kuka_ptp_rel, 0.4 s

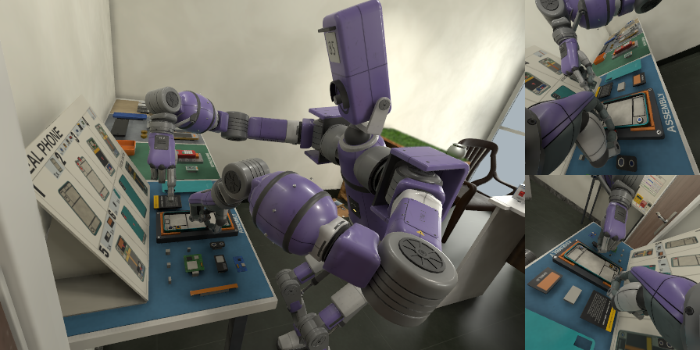R joints 116 29 -59 68 94 -91 -47, 609 -116 63, -1 -13 -99, 9 99 -13, 0, tips 33 78 94, 29 109 122, 5 40 64, -10 37 59. L joints 122 46 -82 109 89 -57 1, 523 51 31, 1 -3 -100, -47 88 -3, 0, tips 18 -37 107, 19 -54 108, 6 -45 64, -10 -42 58. Torso joints 290. Base. Camera 643 568 442, -38 -82 -42, -93 34 17

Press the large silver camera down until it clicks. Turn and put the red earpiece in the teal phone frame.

R: PTP_REL {A1 1.02, A2 0.09, A3 -1.17, A4 -2.46, A5 2.03, A6 -0.70, A7 -4.33}
L: PTP_REL {A1 2.88, A2 -4.31, A3 -3.74, A4 -0.16, A5 -13.42, A6 -1.40, A7 24.18}
L: GRIP(0.5)
